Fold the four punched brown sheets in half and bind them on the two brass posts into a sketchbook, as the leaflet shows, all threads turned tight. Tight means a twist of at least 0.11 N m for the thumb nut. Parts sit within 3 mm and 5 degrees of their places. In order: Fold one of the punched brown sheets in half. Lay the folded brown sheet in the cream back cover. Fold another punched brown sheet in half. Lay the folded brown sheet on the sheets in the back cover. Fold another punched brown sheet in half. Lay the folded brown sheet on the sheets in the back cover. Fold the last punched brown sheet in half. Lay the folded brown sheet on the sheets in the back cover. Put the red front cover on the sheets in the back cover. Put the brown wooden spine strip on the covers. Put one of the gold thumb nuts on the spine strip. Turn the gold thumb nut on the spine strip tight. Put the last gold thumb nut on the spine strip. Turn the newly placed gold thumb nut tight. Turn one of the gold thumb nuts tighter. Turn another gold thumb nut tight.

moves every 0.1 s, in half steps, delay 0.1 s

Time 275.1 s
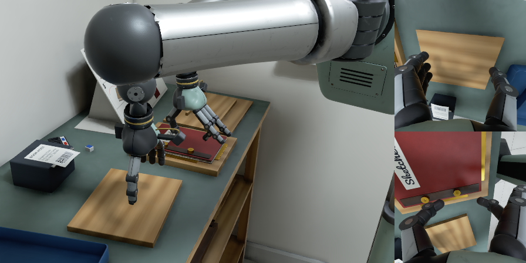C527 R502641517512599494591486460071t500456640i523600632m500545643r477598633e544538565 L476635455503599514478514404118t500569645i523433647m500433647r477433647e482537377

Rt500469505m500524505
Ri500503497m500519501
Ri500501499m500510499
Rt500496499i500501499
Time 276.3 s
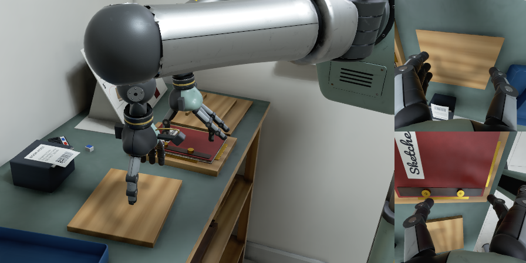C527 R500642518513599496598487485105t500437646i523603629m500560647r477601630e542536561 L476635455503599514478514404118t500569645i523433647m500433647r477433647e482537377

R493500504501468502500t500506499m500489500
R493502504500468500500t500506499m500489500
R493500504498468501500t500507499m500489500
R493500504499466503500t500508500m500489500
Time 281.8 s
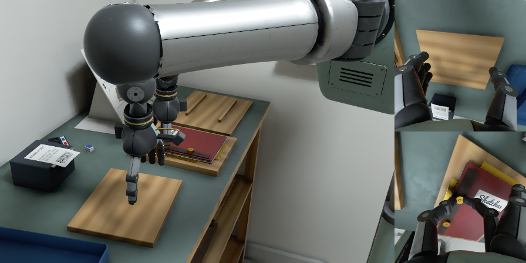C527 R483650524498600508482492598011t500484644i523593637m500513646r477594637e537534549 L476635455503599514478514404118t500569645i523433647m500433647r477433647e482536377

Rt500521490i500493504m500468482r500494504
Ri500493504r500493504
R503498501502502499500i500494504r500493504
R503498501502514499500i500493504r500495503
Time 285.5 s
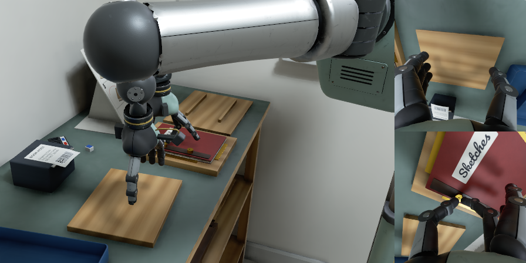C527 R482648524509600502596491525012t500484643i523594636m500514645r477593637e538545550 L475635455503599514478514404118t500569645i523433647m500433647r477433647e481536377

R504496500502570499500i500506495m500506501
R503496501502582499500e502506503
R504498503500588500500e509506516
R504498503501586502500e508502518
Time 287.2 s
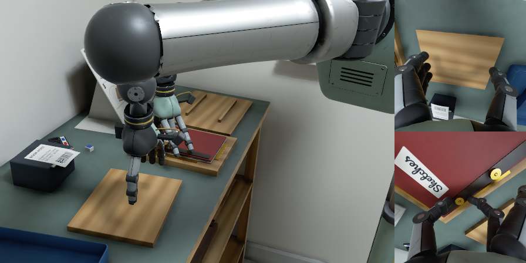C527 R483650524502600496556496417029t500476645i523602629m500523646r477602629e541549557 L476635455503599514478514404118t500569645i523433647m500433647r477433647e481536377

R502496499504520503500t500502500i500499501m500496500r500500501
R502496499504516503500t500505498i500496504m500492498r500497503
Rt500503499i500494505m500495499r500494505
Rt500498500i500501499m500503501r500501499
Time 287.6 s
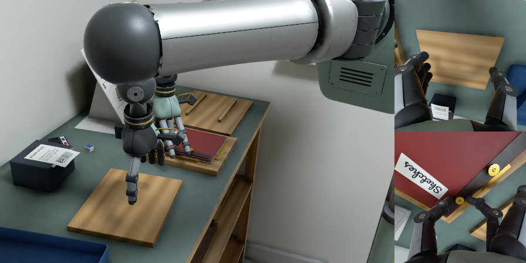C527 R483650524501600498547498412021t500479644i523599632m500517645r477600632e542550557 L476635455503599514478514404118t500569645i523433647m500433647r477433647e482536377

Rt500497501
Rt500500501m500500501
Rt500504500m500495500
Rt500505500
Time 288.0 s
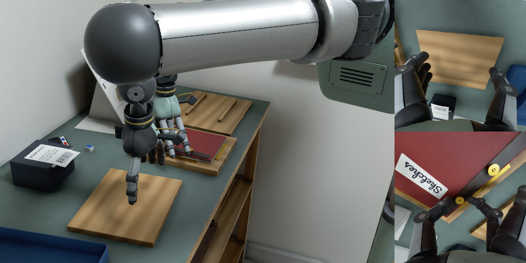C527 R483650524501600498547498412023t500478645i523602629m500519647r477602629e542549557 L476635455503599514478514404118t500569645i523433647m500433647r477433647e481536377

Rt500505500m500495500
Rt500499500m500495500
Rt500499500m500495500
Rt500505499m500494498r500500501
Rt500512496i500495504m500486494r500495504
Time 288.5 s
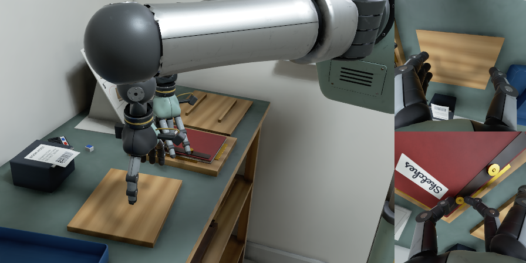C527 R483650524501600498547498412017t500479645i523602629m500514647r477603629e542549557 L476635455503599514478514404118t500569645i523433647m500433647r477433647e482536377

Rt500518493i500494505m500479489r500494505
Rt500520491i500494505m500474486r500491507
Rt500521490i500494505m500472484r500495504
Rt500522489i500493505m500470482r500497502
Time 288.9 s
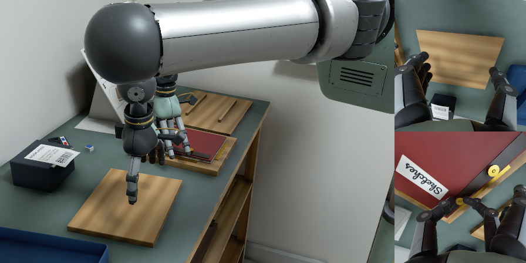C527 R483650525501600499547498412013t500482645i523597634m500512646r477593637e542550557 L476635455503599514478514404118t500569645i523433647m500433647r477433647e482536377

Rt500522490i500493505m500470483r500499501
Ri500493504
Rt500513494i500493504m500476487r500498501
R497504499498504501500t500512494i500493504m500475486r500499500
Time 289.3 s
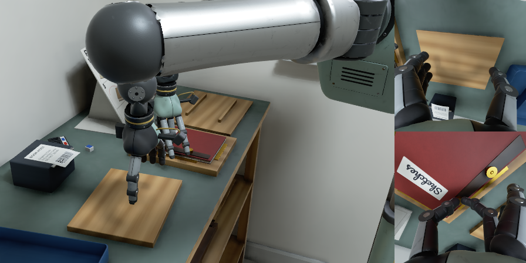C527 R483649524501600499547498412001t500490641i523589639m500509644r477590639e542549557 L476634455503599514478514404118t500569645i523433647m500433647r477433647e482536377

R497504499498508501500t500513494i500493504m500474485r500499501
R497506499498516501500t500514493i500494503m500473484r500496502
R497506499500524500500
R497506499501528502500i500497501r500498501e497498495
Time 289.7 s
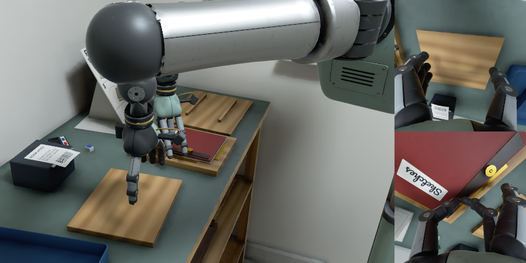C527 R483649524501600498539498408001t500490641i523580644m500509644r477586642e542550557 L476634455503599514478514404118t500569645i523433647m500433647r477433647e481536377

R498508501499526503500r500497502e495490498
R497508502498516501500
hold
Rr500500499
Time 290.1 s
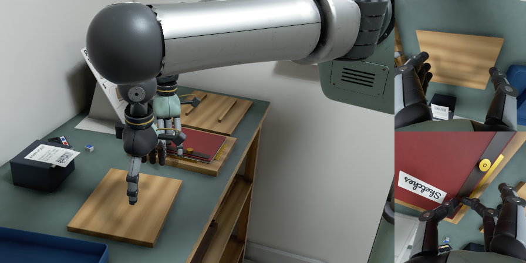C527 R483649524501600498526498403001t500490641i523578645m500509644r477583643e541548558 L476634455503599514478514404118t500569645i523433647m500433647r477433647e481537377

hold
R497508502501504502500r500500499
R494510501501514502500r500496502
R491512500500524500500
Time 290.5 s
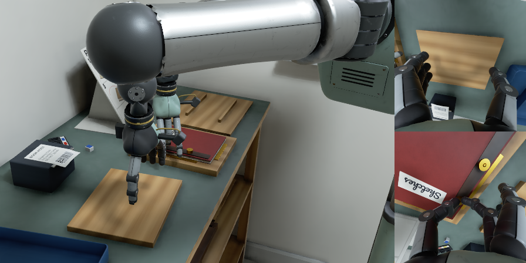C527 R483649524501600498525498403001t500490641i523578645m500509644r477582643e541548557 L476634455503599514478514404118t500569645i523433647m500433647r477433647e481537377

R492514502498534501500
R492516502499538503500
R490516503501540502500
R490516503501540502500
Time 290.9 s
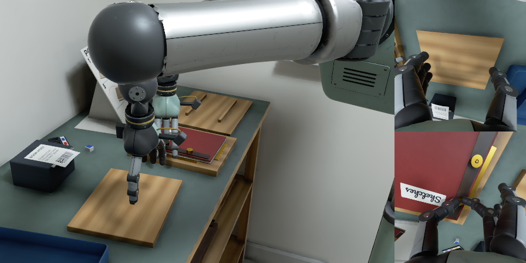C527 R483649524501600498501498400001t500491641i523578645m500509644r477578645e542551557 L476634455503599514478514404118t500569645i523433647m500433647r477433647e481537377

R490516503499538503500
R491516505499536503500
R494516506501524502500
R494516506501510502500
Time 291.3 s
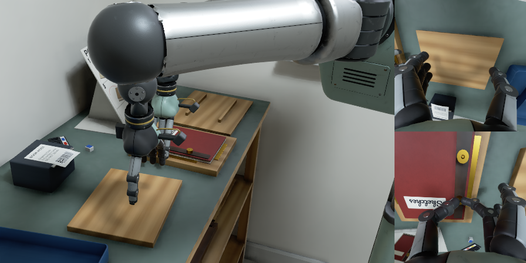C527 R483649524500600498476498403001t500490641i523578645m500508644r477578645e542552558 L476634455503599514478514404118t500569645i523433647m500433647r477433647e481537377

hold
hold
R498504505t500512495i500502499m500477487r500502499
R501492506t500502499i500511494m500491495r500511494e498486505
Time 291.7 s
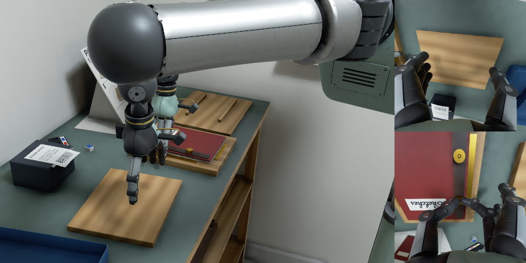C527 R483649524500600498474498403001t500490641i523578645m500508644r477578645e542553558 L476634455503599514478514404118t500569645i523433647m500433647r477433647e481537377

R501482506t500490503i500521487m500508502r500518489e499472507
R505474504499498503500t500486503i500517489m500514502r500518488e499470510
R523474496498486501500t500486503i500512492m500516503r500513491e504468516
R540480489500478500500t500492502i500507495m500509502r500509493e504468516
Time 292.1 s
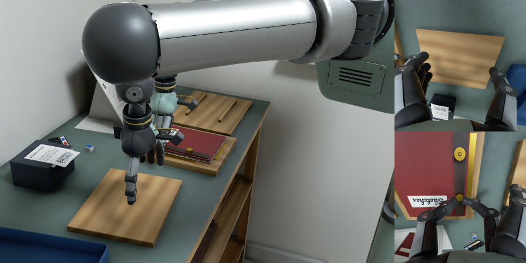C527 R483646524499600497476497403018t500481644i523596634m500517645r477596634e543546561 L475635455503599514478514404118t500569645i523433647m500433647r477433647e481536377

R549490484500472500500i500505496e507476517
R550498483500470500500i500502498
R549500486500468500500
R549502486500468500500i500501499
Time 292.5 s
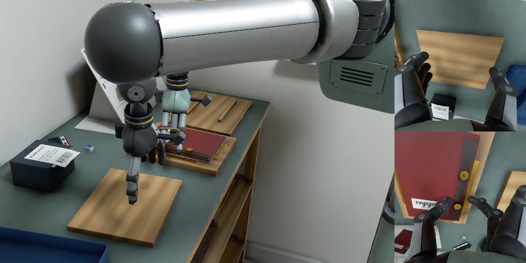C527 R493644521500600498497498400029t500476645i523601630m500523647r477602629e545542566 L476634455503599514478514404118t500569645i523433647m500433647r477433647e482536377

R547506485500472500500i500503497
R539510487500478500500i500503497
R526514493500486500500
R510516497
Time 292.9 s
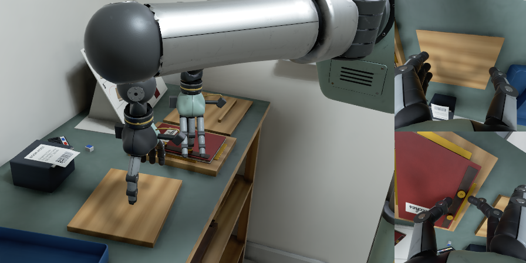C527 R501646518500600498516498401029t500476645i523601631m500523647r477603629e547543568 L476635455503599514478514404118t500569645i523433647m500433647r477433647e482536377

R504518500
R503518501
R503510501500500500500
R503502501
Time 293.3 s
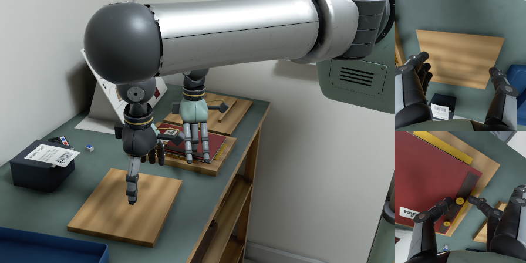C527 R502650518500600498517498402029t500476645i523600631m500523647r477603629e546545567 L476635455503599514478514404118t500569645i523433647m500433647r477433647e482536377

hold
hold
R499500498t500504500i500502498m500496500
R495500498t500506500m500495500
Rm500494500
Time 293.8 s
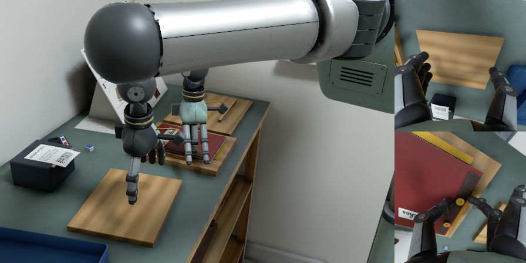C527 R501650517500600498518498402026t500477645i523600632m500521647r477603629e546545566 L476635455503599514478514404118t500569645i523433647m500433647r477433647e481536377

Rt500506500m500494500
R503498501t500506500m500494500
Rt500501500m500494500
Rt500505498m500492497
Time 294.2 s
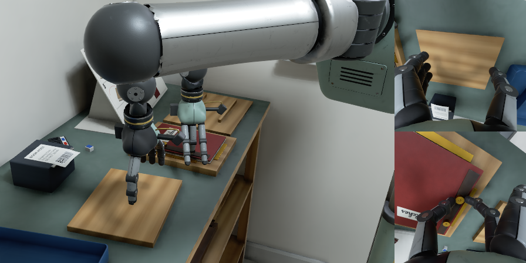C527 R501650517500600498518498402015t500482646i523600632m500515647r477603629e546545566 L476635455503599514478514404118t500569645i523433647m500433647r477433647e481536377

Rt500514494i500500499m500480490r500497503
Rt500522489i500497503m500470482r500494505
Rt500523488i500495504m500468481r500492506
Rt500523489i500495504r500494505
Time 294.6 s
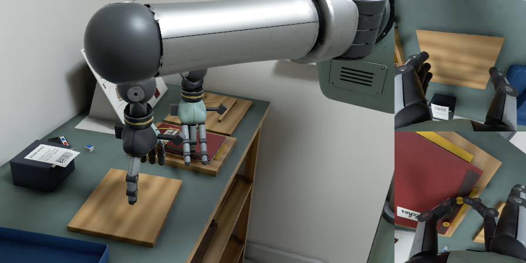C527 R501650517500600498518498402010t500485644i523596635m500512646r477597634e546545566 L476635455503599514478514404118t500569645i523433647m500433647r477433647e481536377

Ri500495504m500470483r500494505
Rt500514494i500496503m500477487r500493505
Rt500514493m500475486r500495503
hold
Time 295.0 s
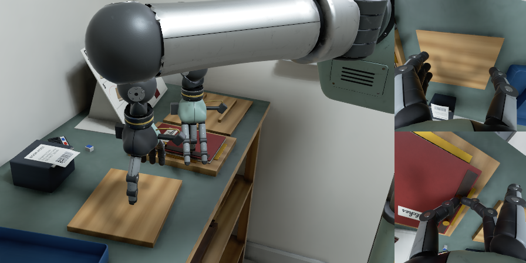C527 R501649517500600498518498402000t500490642i523591639m500508644r477589640e546545566 L476635455503599514478514404118t500569645i523433647m500433647r477433647e481536377

Rt500516492i500498501m500473484r500496502
Rr500494503
Rr500493504
R499506503500504500500i500497502r500494503
R501506502500508500500i500496502r500495502
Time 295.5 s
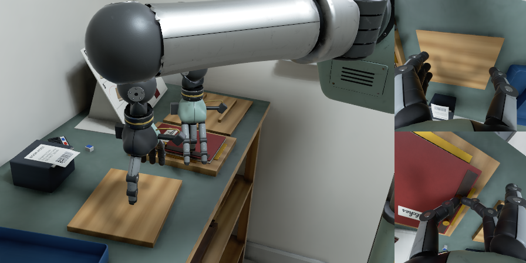C527 R501649517500600498517498401001t500490642i523588640m500508644r477582643e546545566 L476635455503599514478514404118t500569645i523433647m500433647r477433647e481536377

R501508502500516500500
R502508503500526500500r500497501
R502508503500530500500i500496502
R502510503500530500500
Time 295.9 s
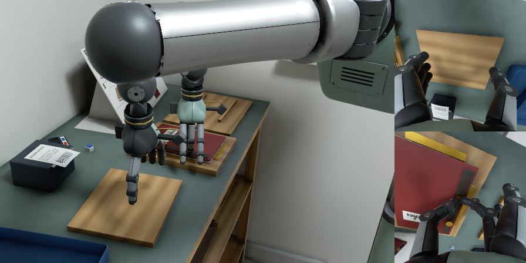C527 R501649517500600498501498400001t500490642i523584642m500508644r477578645e546546567 L476635455503599514478514404118t500569645i523433647m500433647r477433647e481536377

R502510503500520500500
Ri500497501
hold
R505510504500502500500
Ri500498501
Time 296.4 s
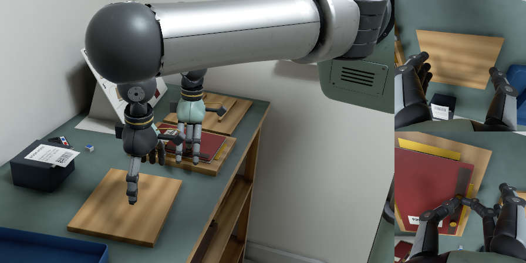C527 R501649517500600498493497400000t500490642i523579644m500508644r477578645e547547567 L476635455503599514478514404118t500569645i523433647m500433647r477433647e481536377

R505510504500504500500
R503512505502514499500
R504514507502524499500
R504516507500532500500
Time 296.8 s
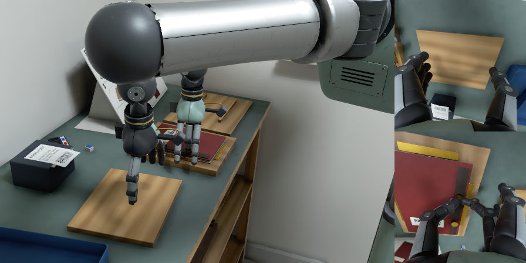C527 R501649517499600498484498401000t500490642i523578645m500508644r477578645e547548567 L476634455503599514478514404118t500569645i523433647m500433647r477433647e481536377

R506516506500536500500
R506516506502538499500e501514497
R506516506501538497500e501514497
R507516505499540498500e505520502
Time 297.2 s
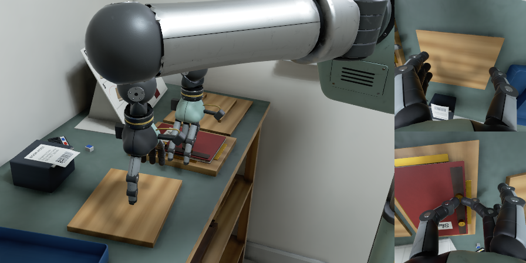C527 R500649517499600498459498409001t500490643i523577645m500509644r477578645e547550567 L476635455503599514478514404118t500569645i523433647m500433647r477433647e481536377

R507516505500538500500e504520500
R509516504500524500500
R508516502499510498500
hold
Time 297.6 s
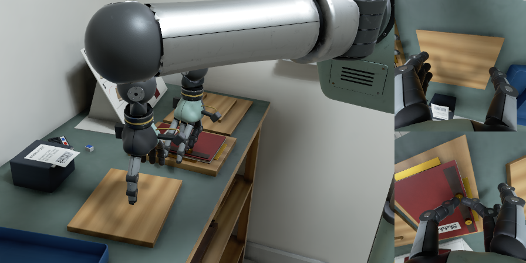C527 R500649517498600498444497417001t500490642i523577645m500509644r477578645e548551568 L476635455503599514478514404118t500569645i523433647m500433647r477433647e481536377

hold
R510504501t500516492m500473484
R510490501t500506497i500507497m500485492r500506497e496482500
R508478502t500486501i500515491m500509500r500517491e494466501
R506464503t500473502i500523485m500527502r500520488e494462501
